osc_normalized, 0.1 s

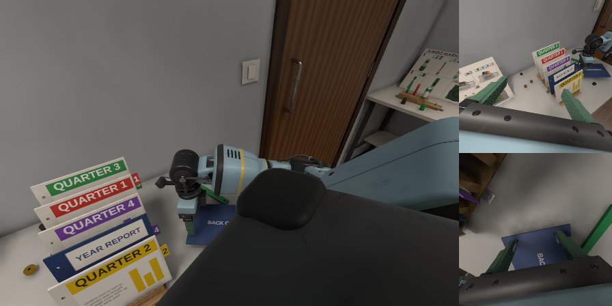R 431 -309 56, -1 1 -100, 58 -81 -2, 83. L 446 185 383, 60 -64 -48, -80 -53 -29, 110. Base. Head -53 38. Camera 108 -68 620, 48 -62 -62, -79 -61 0

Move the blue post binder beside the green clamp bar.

[0.002, 0.002, -0.039, 0.000, 0.000, 0.000, -0.27, 0.000, 0.000, 0.000, 0.000, 0.000, 0.000, -1.00, 0.000, 0.000, 0.000, 0.000, 0.000]
